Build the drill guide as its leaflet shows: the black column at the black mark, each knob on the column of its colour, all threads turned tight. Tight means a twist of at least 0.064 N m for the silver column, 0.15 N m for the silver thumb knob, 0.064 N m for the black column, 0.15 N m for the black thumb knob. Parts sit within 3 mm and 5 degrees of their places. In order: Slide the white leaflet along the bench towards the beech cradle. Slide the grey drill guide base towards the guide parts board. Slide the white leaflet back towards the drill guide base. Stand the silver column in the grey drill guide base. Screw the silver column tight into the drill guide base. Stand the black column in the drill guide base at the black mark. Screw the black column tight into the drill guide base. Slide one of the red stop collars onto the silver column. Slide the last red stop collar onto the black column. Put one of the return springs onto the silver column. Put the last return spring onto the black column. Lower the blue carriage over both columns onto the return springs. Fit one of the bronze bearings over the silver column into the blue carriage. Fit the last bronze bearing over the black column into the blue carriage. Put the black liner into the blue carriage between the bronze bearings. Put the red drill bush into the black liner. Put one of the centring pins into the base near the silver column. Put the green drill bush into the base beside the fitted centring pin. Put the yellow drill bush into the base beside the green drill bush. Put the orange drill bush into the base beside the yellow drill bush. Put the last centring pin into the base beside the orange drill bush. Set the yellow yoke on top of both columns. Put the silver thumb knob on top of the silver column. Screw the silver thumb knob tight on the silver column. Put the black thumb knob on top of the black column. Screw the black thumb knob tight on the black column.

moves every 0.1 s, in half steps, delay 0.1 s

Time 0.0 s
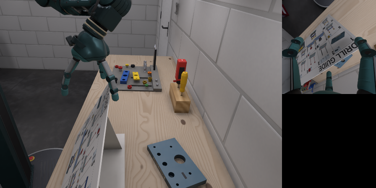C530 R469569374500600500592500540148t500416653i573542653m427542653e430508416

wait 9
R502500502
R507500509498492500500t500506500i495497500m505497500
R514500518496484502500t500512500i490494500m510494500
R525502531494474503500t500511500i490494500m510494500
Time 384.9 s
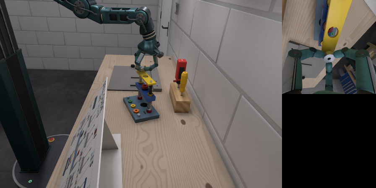C530 R503591463471596498405471491030t500476636i520511637m480512636e439525477

R498500500498432500500t500497500i502501500m497501500
R498500500498398500500t500496500i505503500m496502500
R500500502500384502500
R502500500500384502500i503502500
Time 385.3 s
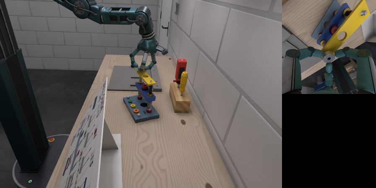C530 R503591462478595480430470435038t500472636i524514637m477514636e439524477

R500500500500382500500
R500498498500384500500
R500498498500384500500
R500498498500384500500
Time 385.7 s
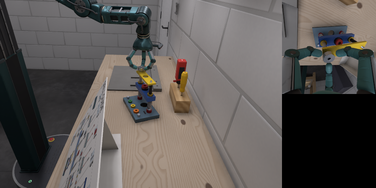C530 R504591462502595470505470405040t500472636i525514637m476514636e440523477

R500500500500384502500
R500500500500382502500
R500500502500382502500
R499500502500384500500
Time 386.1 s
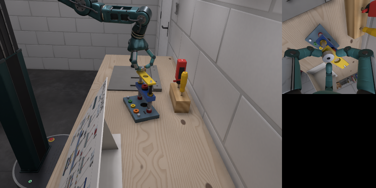C530 R504591462522595480570470435040t500472636i525514637m476514636e440522477

R500498502500384500500
R500500500500384500500
R500500502498382500500
R500500502498384500500
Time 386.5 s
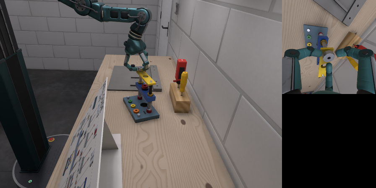C530 R505591462530595507593470522040t500472636i525514637m476514636e440522477

R500500502500384502500
R500500502500384500500
R500500500498382500500
R499500502498382500500
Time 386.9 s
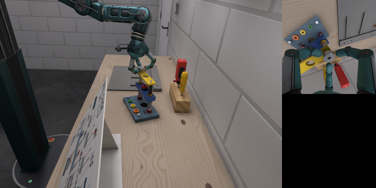C530 R504591463513595527542470586040t500472636i525514637m476514636e440522477

R500500502500384500500
R500502500500384498500
R500500500500384498500
R500500500500384500500
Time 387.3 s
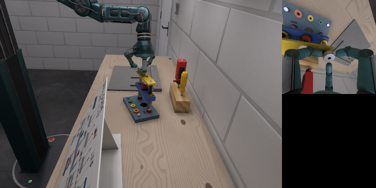C530 R503591464488595528461470587040t500472636i525514637m476514636e439524477

R500498500500384500500
R500500498500402498500
R501502498500448498500
hold
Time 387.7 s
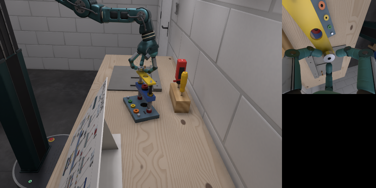C530 R503591463474595514416470546040t500472636i525514637m476514636e439524477

R500500500500498500500
R498500500
hold
hold
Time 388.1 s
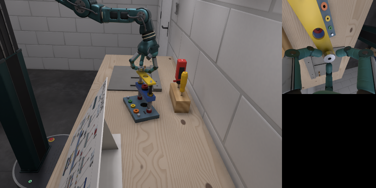C530 R503591463474595514415470544040t500472636i525514637m476514636e439524477

Rt500506501i496498500m504498501
Ri495497500m504498501
Rm504498500
Rt500500499i498499499m502499499
Rt500504497i493496496m508496495
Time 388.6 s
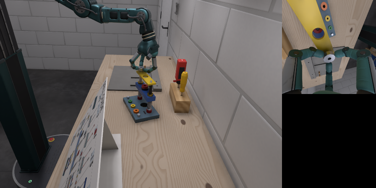C530 R503591463474595514415470544030t500477637i520512637m479512637e439524477

Rt500508494i488493491m512493491
R500500500500518500500i489494492
R500498500500564500500t500508497i489494494m511494494
R500498498500602500500t500507498i490494495m510494495
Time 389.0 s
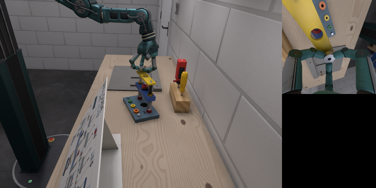C530 R503591463475595517421470553026t500479634i518511635m482510635e439524477

R500498498500616500500t500507497
R498498500500618500500
R498500500500620500500t500505497i491495495m509495495
R500500502500618500500t500504498i493496496m507496496
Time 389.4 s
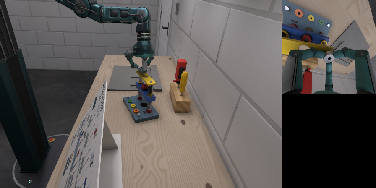C530 R504591463501595530500470595026t500479635i519511636m482510636e439524477

R500500502500618502500t500503499i495497497m506497497
R500500502500618502500m505497497
R500500502500618500500t500502499i496497498m504498498
R500500502500618500500
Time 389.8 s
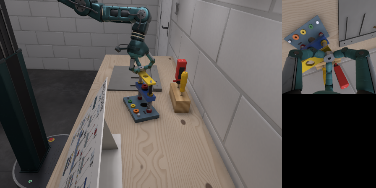C530 R504591463521595521567470568026t500478636i519511636m482510636e440522477

R500500502502618500500i496498498
R500500502502618500500
R502500501502618500500
R502500501502618500500
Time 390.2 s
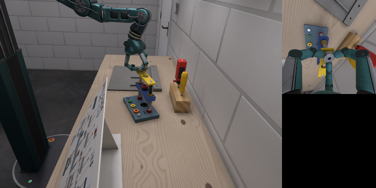C530 R504591462530595496595470492027t500478636i519511636m482511636e440523477

R502500501502616500500
R502500500502618500500
R502500500502618500500
R502500500502620500500
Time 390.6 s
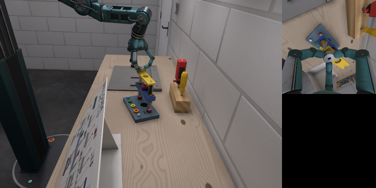C530 R504591462513595473545470416027t500478636i519511636m481511636e440522477

R502500500501618498500
R502500500500618498500
R501500498500618500500
R501500498500618500500
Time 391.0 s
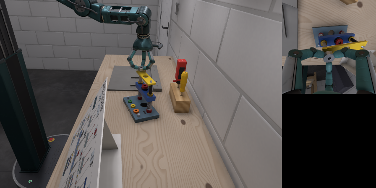C530 R503591462491595471473470409027t500478636i519511636m481511636e440523477

R501500498500618500500
R501500498500618498500
R500500498500618498500
R500500500500598498500
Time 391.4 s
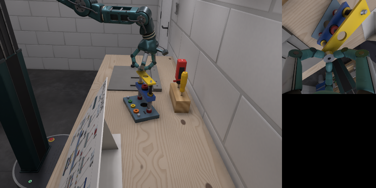C530 R503591463471595492408470473027t500478636i519511636m481511636e439524477

R502500500500554500500
R502500500500516500500
R500500500
hold
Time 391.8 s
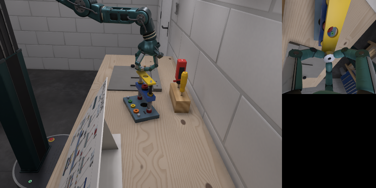C530 R503591463470596499405470496027t500478636i519511636m481511636e440523477

hold
R500500500500496500500t500501499i498498498m503498498
R500500500500494500500t500501500i499500500m501500500
R500500500500492500500t500499500i501500500m499500500
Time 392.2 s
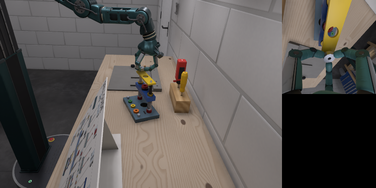C530 R503591463471596498405471494027t500478636i519511636m481511636e439524477

R500500500500482500500t500498500i501501500m499501500
R500502500500444500500t500497500i502501500m498501500
R498502499500406502500t500497500i502501500m498501500
R498500500500388502500t500496500i504503500m495503500
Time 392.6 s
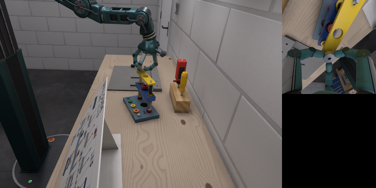C530 R503591462473595487415470457033t500475636i521512636m479512637e439524477

R500498500500384500500m496502500
R500498500500384500500
R500500500502384500500
R500500500502384500500
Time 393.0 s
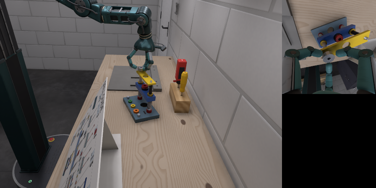C530 R503591462490595471468470410040t500472636i525514636m475514637e440523477

R500500498500384500500
R500500500500382500500
R500500500500384502500
R498500500499384502500
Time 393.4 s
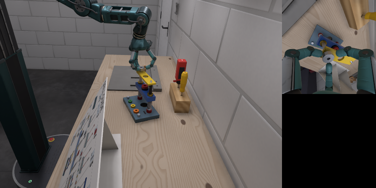C530 R504591462516595474549470418040t500472636i525514636m475514637e440523477

R500498502500384500500
R500500502500384500500
R498500500500384500500
R499500502498384500500
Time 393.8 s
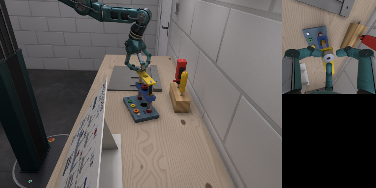C530 R505591462530595499595470495040t500472636i525514636m475514637e440522477

R500500502498384500500
R500500502499382502500
R500500502500382500500
R500500502500384500500
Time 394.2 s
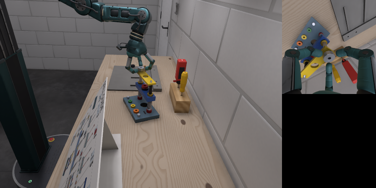C530 R504591463522595520572470563040t500472636i525514636m475514637e440522477

R500500500498384500500
R500498500498384500500
R500500502500384500500
R500500502500384500500
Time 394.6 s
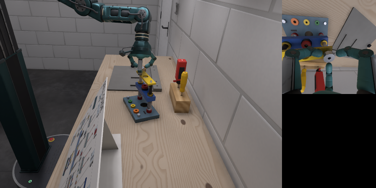C530 R504591463499595530498470595040t500472636i525514636m475514637e440522477

R500500500500384498500
R500502500500384498500
R500502498500392500500
R501500498500432500500
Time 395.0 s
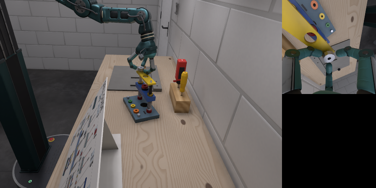C530 R503591463475595516421470553040t500472636i525514636m475514637e440523477

R501498498500476498500
hold
hold
Rt500504501i498499500m503498500
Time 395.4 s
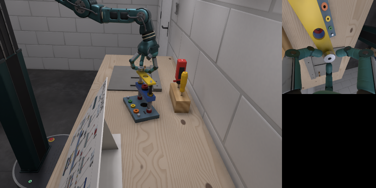C530 R503591463474596513415471544040t500472636i525514636m475514637e439524477

Rt500506501i496498500m505497500
Ri496498500
Ri496498500m504498500
Rt500500499i498499499m503499499
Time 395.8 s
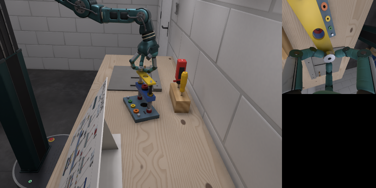C530 R503591463474596513415471544030t500478637i521512637m480512637e439524477

Rt500504496i492496495m508495494
R500500500500508500500t500507495i489494493m512493492
R500500500500550500500i489494493m512493492
R500498500500594500500t500505497i491495495m510494494
R500498500502612500500m509495494
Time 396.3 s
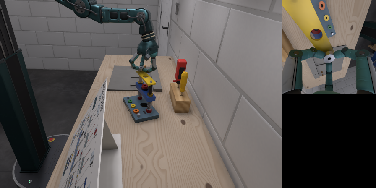C530 R503591463478596520429470564026t500479635i519511635m482511635e439524477

R500500500500618500500
R500500500500618500500
R500498500500618500500
R500498500500618502500
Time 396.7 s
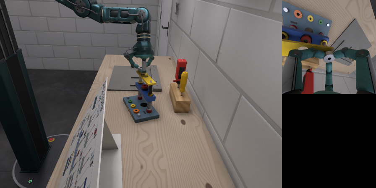C530 R504591464498595530493470595026t500479635i519511635m482511635e439524477

R500498500500618502500t500504498i493496496m508495495
R500500500500618500500m507495495
R500500502500620500500i494496496
R500498502500618500500m507496496
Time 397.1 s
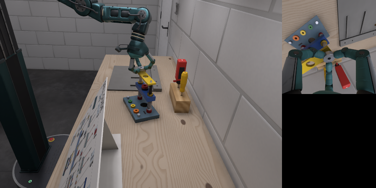C530 R504591463524595517576470557026t500479635i519511635m482511635e440522477

R500500502502616500500
R500500502502618500500t500504498i494496497
R500500502502618500500i495497497
R500500502502618500500
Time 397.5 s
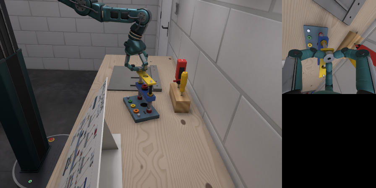C530 R504591462529595492593470477027t500478635i519511635m481511636e440522477

R502500500502618500500
R502500500500620500500
R502500500500618500500
R502500500500618500500
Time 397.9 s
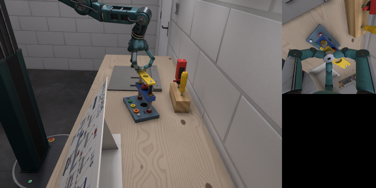C530 R504591462512595472541470414027t500478635i519511635m481511636e440522477

R502500500502618500500
R502500500500618498500
R502500500500618498500
R502500500500618500500
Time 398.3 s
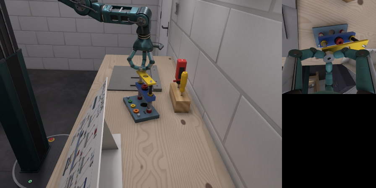C530 R503591462487595473459470414027t500478635i519511635m481511636e440523477

R502500500500618500500
R502500500500618500500
R502500500500608498500
R502500500500568498500
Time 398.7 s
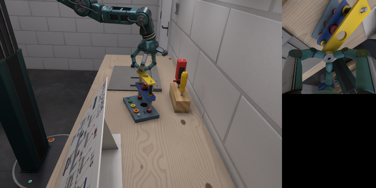C530 R503592463471595490411470467027t500479635i519511635m481511636e440523477

R502500500500524498500
R502500500498504500500t500503499i495496497m506495496
Ri495496497m506495495
Ri495496497m506495495
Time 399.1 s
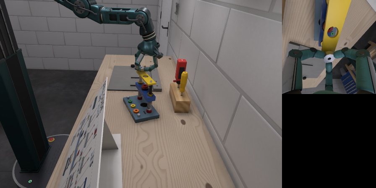C530 R503592463471596499404471496027t500479635i519511635m481511636e439524477

R502502500500500500500i495496497m506495495
Ri495496497m506495496
Ri495496497m506495496
Ri495496497m506495496
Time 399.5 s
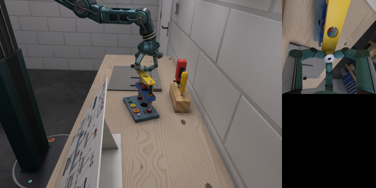C530 R503592463471596499404471497027t500479635i519511635m481511636e439524477

Rt500502499i496497498m505496497
R500500500500496502500t500501500i498499499m502498499
R500500500500492502500t500499500i501500500m499500500
R500500500500490502500t500499500
R500500500500484502500t500498500i501501500m499501500
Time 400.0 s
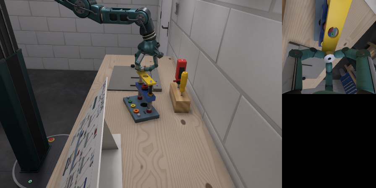C530 R503591463471596498404471494029t500478636i520512636m480512636e439524477

R498500500500452502500t500497500i502501500m499501500
R496500501500410502500t500495500i503502500m497502500
R498502500500388502500
R498500500502384501500t500497500
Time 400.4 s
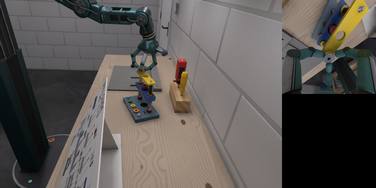C530 R503592462476595482424470443037t500473636i523513636m477513636e439524477

R500498500502384500500t500498501
R500500500502382500500i501501501m499501500
R498502500500384500500
R500500500500384500500
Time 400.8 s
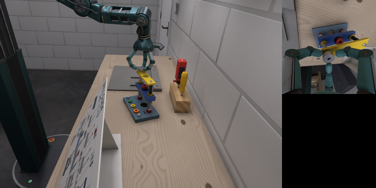C530 R504591462499595470495470405040t500471637i524514636m476514636e440523477

R498500500500384502500
R500498500500384502500
R500500500500384500500
R500500502500384500500
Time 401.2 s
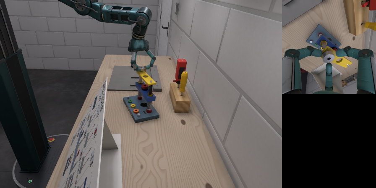C530 R504592462519595477562470428041t500471637i524514637m475514636e440522477

R499500502500384500500
R499498502498384500500
R500500500498382500500
R500500502500384502500
